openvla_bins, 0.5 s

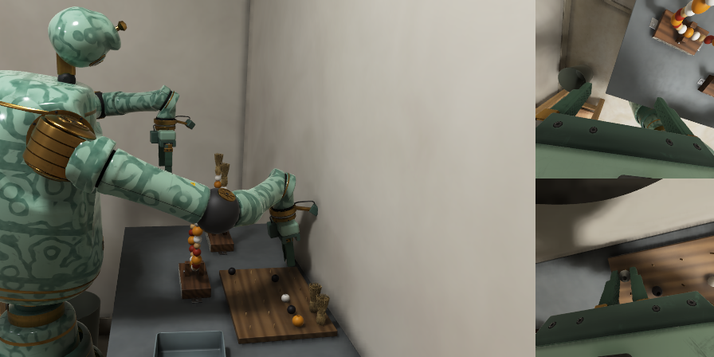R 57 216 1292, 13 95 30, 23 27 -94, 19. L -325 -38 1533, -6 97 25, 36 25 -90, 110. Base. Camera 583, 6 -97 -25

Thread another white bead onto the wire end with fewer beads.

80 59 108 128 128 128 0 128 128 128 128 128 128 255 128 128 128
